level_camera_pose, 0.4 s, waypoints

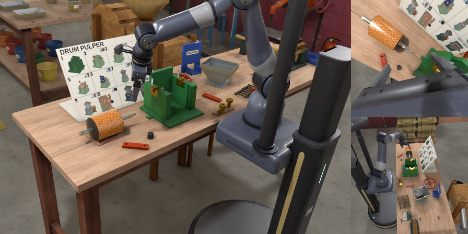R -116 581 1178, -20 95 24, -6 -26 97, 110. Base. Camera 775, 3 51 86, 100 -6 0
R471645544480595524494474597110 B500500500

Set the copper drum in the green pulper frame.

R461648530472590534457457579110
